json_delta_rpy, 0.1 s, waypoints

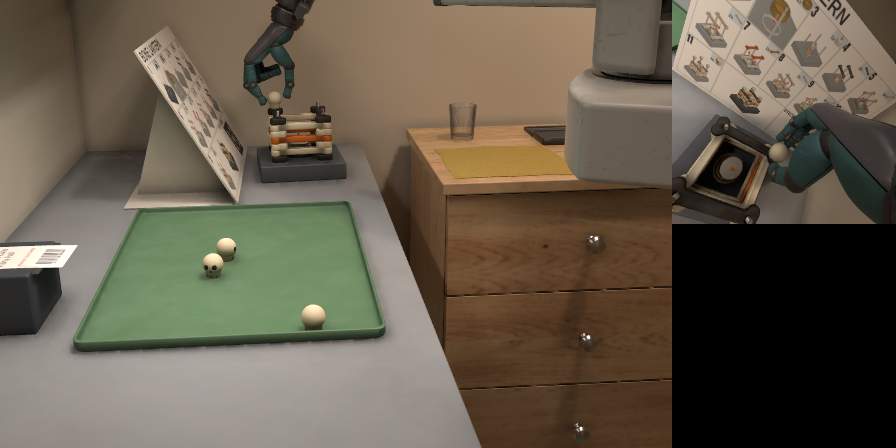R 761 -319 143, -20 -10 -97, 90 38 -22, 33, tips 14 24 122, 24 71 123, 6 71 123, -8 31 78, -18 32 70. Base. Camera -7 1170 431, 38 -87 -31, -92 -39 -2

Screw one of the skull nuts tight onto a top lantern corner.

{"arm": {"position": {"x": -0.2, "y": 0.8, "z": -0.2}, "rotation": {"roll": 0.4, "pitch": 0.1, "yaw": 29.0}, "grip": 0.34, "thumb": {"thumb_x": 0.1, "thumb_y": 0.5, "thumb_z": 0.0}, "index": {"index_x": -0.1, "index_y": -1.2, "index_z": 0.0}, "middle": {"middle_x": 0.0, "middle_y": -1.6, "middle_z": 0.0}, "ring": {"ring_x": 0.1, "ring_y": -0.5, "ring_z": -1.2}, "little": {"little_x": 0.1, "little_y": 0.2, "little_z": 0.6}}, "base": {"forward": 0.1, "left": 0.1, "turn_left": 0.0}}
